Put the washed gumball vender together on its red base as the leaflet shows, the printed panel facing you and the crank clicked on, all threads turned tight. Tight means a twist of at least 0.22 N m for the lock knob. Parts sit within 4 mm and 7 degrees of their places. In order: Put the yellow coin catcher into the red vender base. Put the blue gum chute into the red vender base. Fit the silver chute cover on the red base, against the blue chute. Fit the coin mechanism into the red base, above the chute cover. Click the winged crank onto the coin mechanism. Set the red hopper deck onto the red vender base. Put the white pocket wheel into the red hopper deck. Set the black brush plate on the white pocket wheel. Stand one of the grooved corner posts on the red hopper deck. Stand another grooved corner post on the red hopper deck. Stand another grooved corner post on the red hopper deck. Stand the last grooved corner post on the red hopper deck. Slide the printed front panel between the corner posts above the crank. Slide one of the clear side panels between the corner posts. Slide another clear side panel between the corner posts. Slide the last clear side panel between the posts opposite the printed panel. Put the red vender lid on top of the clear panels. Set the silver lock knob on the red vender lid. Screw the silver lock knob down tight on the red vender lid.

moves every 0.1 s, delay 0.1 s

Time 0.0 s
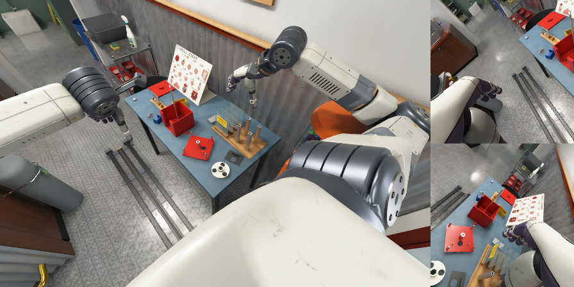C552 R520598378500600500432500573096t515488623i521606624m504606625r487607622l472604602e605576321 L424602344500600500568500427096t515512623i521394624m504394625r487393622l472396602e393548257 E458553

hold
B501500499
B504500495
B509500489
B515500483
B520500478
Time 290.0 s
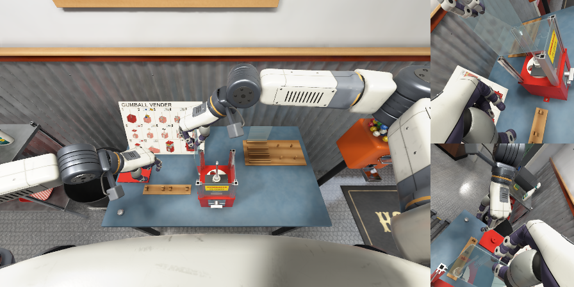C555 R483607325491600500400491498000t515538624i525551626m506552625r490543556l478541551e592558317 L445636312500600500430500428020t515477624i515429625m506456574r490460566l479461559e360564253 E500556

hold
R500501499500501500500
R500502499500502501500
R500503499500503501500
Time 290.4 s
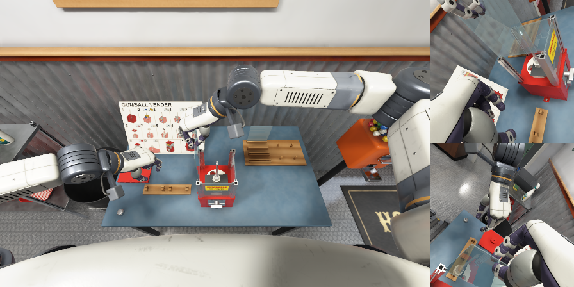C555 R483607325491600500400491499000t515538624i525551626m506552625r490543556l478541551e593559317 L445636312500600500430500428020t515477624i515429625m506456574r490460566l479461559e360564253 E500556

R500502499501503502500
hold
hold
hold
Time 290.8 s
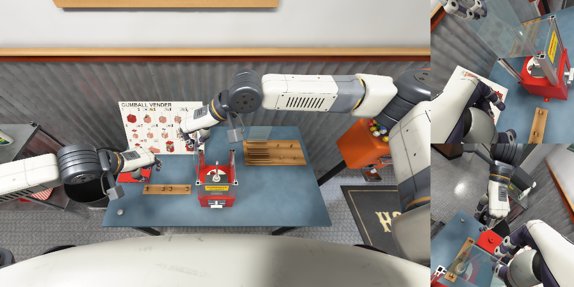C555 R483608325489599501401489502000t515538624i525551626m506552625r490543556l478541551e593559317 L445636312500600500430500428020t515477624i515429625m506456574r490460566l479461559e360564253 E500556

R500500500
R500501500
R501502500
R501503500
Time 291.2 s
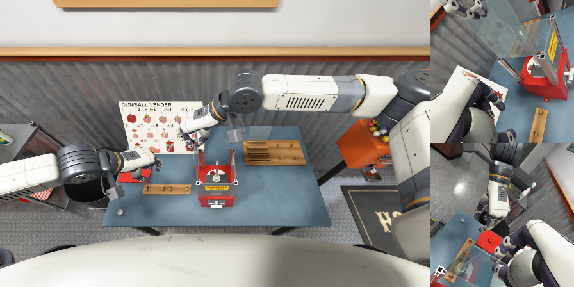C555 R483608324489599501401489502000t515538624i525551626m506552625r490543556l478541551e594560317 L445636312500600500431500428020t515477624i515429625m506456574r490460566l479461559e360564253 E500556

R501504500
R501505500
R501505500
R500505500
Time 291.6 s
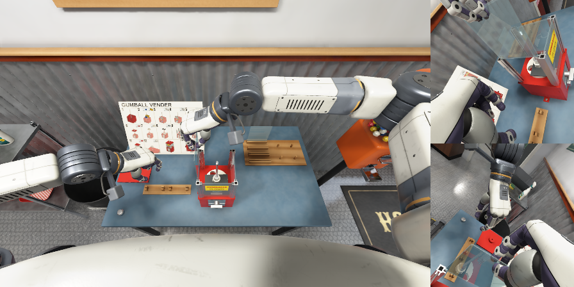C555 R483610324489599501401489502000t515538624i525551626m506552625r490543556l478541551e594560316 L445636312500600500431500428020t515477624i515429625m506456574r490460566l479461559e360564253 E500556

R500505500
R500504500
R500503500
hold
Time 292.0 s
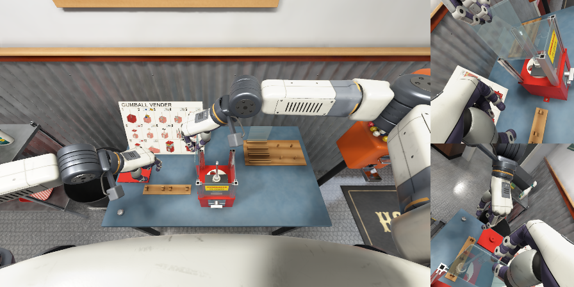C555 R483612324489599501401489502000t515538624i525551626m506552625r490543556l478541551e594561316 L445636312500600500431500428020t515477624i515429625m506456574r490460566l479461559e360564253 E500556

hold
hold
R500507500e500500500
R500516500
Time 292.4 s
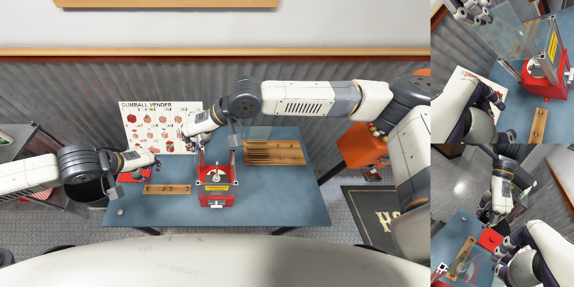C555 R483612325489599501401489502000t515538624i525551626m506552625r490543556l478541551e594562316 L445636312500600500430500428020t515477624i515429625m506456574r490460566l479461559e360564253 E500556

R500529500
R500537500 L500500500
R500542500
R500543500
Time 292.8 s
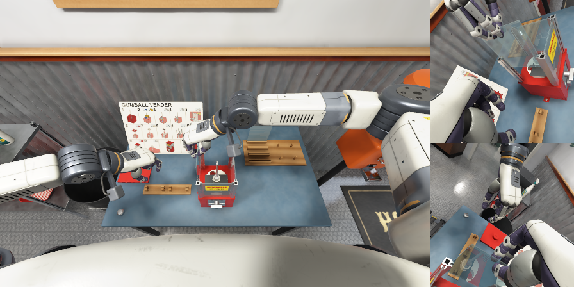C555 R483624325489599501401489502000t515538624i525551626m506552625r490543556l478541551e593566316 L445636312500600500431500428020t515477624i515429625m506456574r490460566l479461559e360565253 E500556

R500543500e496521497
R500542500e496519497
R500537500
R500530500t502512496i497493497m500495497
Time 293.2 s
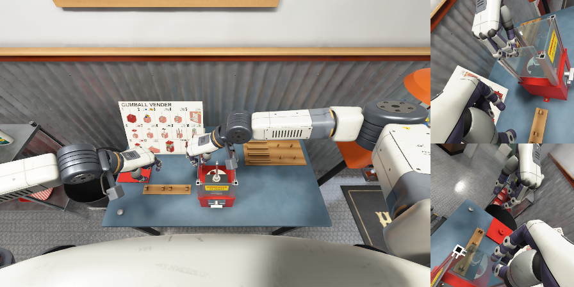C555 R483640325489599501401489502000t515538624i525551626m506552625r490543556l478541551e591574315 L445635312500600500430500428020t515477624i515429625m506456574r490460566l479461559e360564253 E500556

R500521499
R501513500
hold
hold
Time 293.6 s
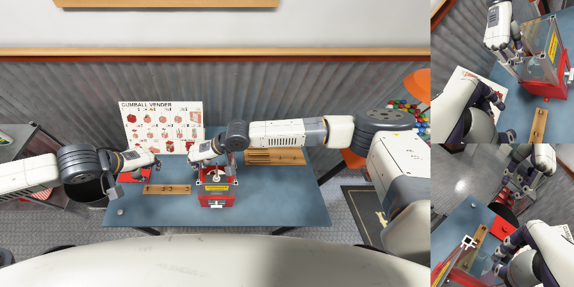C555 R483647325489599501401489502000t515538624i524551625m506552625r490543556l478541551e590579313 L445635312500600500431500428020t515477624i515429625m506456574r490460566l479461559e360564253 E500556

R500501500
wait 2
Rt501506498i499497499m500497499
Rt500499500i500500501m500499500
Rt500498500i500502500m500502500
Rt500496500i500506501m500504500
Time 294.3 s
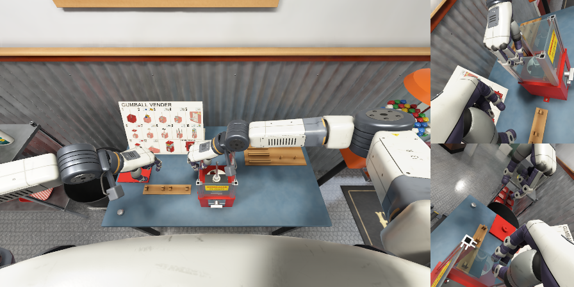C555 R483647325489599501401489502000t515537624i524552626m506552625r490543556l478541551e590580313 L445635312500600500431500428020t515477624i515429625m506456574r490460566l479461559e360564253 E500556

Rt500494500i499507499m500509500r500499502l500499501
Ri500510500m500508500r500500504l501497503
Rt500498500i500506499r500498506l500498505
Rr500499503l500499503
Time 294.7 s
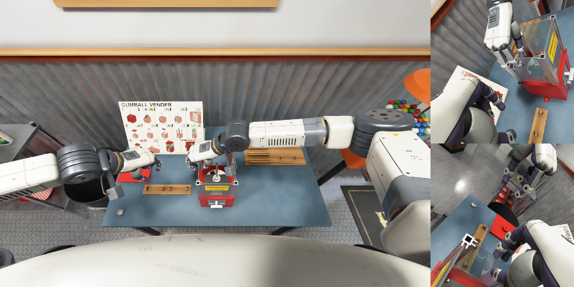C555 R483648325489599501401489502013t515531624i523559625m506560625r490542558l478540552e590580313 L445635312500600500430500428020t515477624i515429625m506456574r490460566l479461559e360564253 E500556

Rr500500502l500500502
Rr500500502l501500502
hold
Rr500500502
Rr500500502l500500502
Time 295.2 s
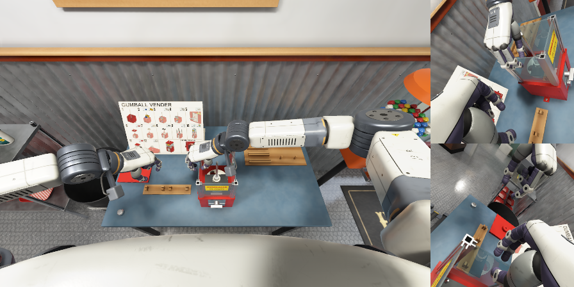C555 R483648325489599501401489502016t515531624i523562625m506562625r490541563l479539557e590580313 L445635312500600500430500428020t515477624i515429625m506456574r490460566l479461559e360564253 E500556

R500499500 L500499502
R500493500r500499501 L503495510500504500500
R500486500r500499501l500500501 L505490522500508500500
R501477502 L509483537499513500500
R504473504500501500500t500499500i500501500m500501500 L511479545499516500500
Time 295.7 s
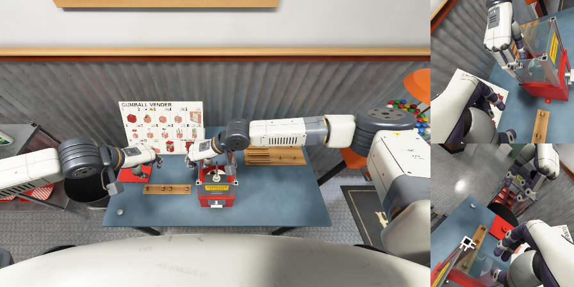C555 R483645325489599501401489502016t515531624i523562625m506562625r490541565l479539559e591579314 L446634316500600500427500432020t515477624i515429625m506456574r490460566l479461559e361565256 E500556

R511474511500505500500 L512479544500516500500
R520479519499511500500 L509484533500512500500
R530485527499516499500 L505491518500507500500
R535487532500519500500e526488487 L502496506
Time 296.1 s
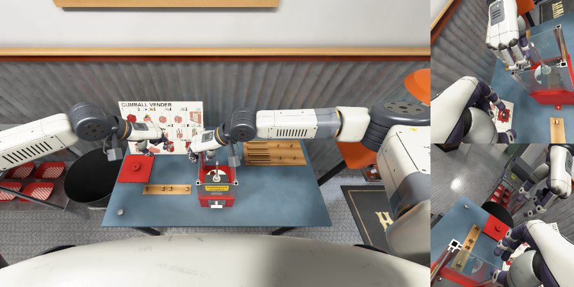C556 R486637327489599501401489506017t515531624i523563625m506563625r490540566l479539560e595574313 L449627330500600499416500445020t515477624i515429625m506456574r490460566l479461559e365569268 E500556

R539492536500521500500
R540496537500521500500
R539503538500521500500
R537508536500520500500
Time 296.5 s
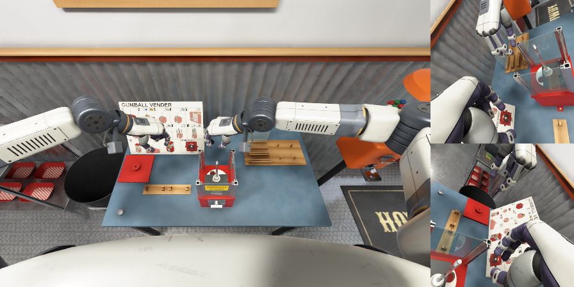C555 R501632342490599504407489534017t515531624i523563625m506563625r490540566l479539560e605570308 L450626333500600500414500449020t515477624i515429625m506456574r490460566l479461559e366569271 E500556

R535514534500521500500
R534517532500521499500
R533521531500521499500
R534524532501521499500
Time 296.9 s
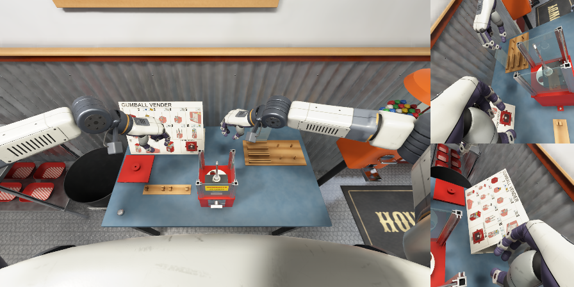C555 R514637355491599506419489558017t515530624i523563625m506563625r490540566l479539560e610573302 L450626333500600500414500449020t515477624i515429625m506456574r490460566l479461559e366569270 E500556

R534526532501520500500
R534527533500520500500
R534527534500521500500e497514497
R534527533500521500500 Le500498501
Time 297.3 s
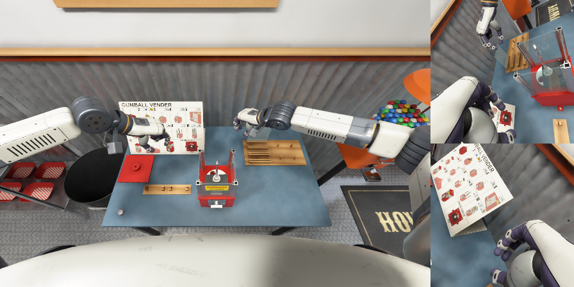C555 R527646368493599508438489578017t515530624i523563625m506563625r490540566l479539560e611579299 L450626333500600500414500449020t515477624i515429625m506456574r490460566l479461559e366569270 E500556

R534527532501521500500
R534527532501521499500
R534527532501520499500
R533526533500520500500
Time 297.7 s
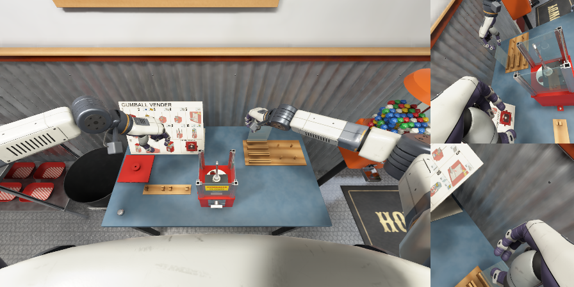C555 R539655379495599509459489591017t515530624i523563625m506563625r490540566l479539560e609585299 L450626333500600500414500449020t515477624i515429625m506456574r490460566l479461559e366568270 E500556

R533526533500520500500
R532525532500520500500
R526521526501516499500
R519515519501512499500
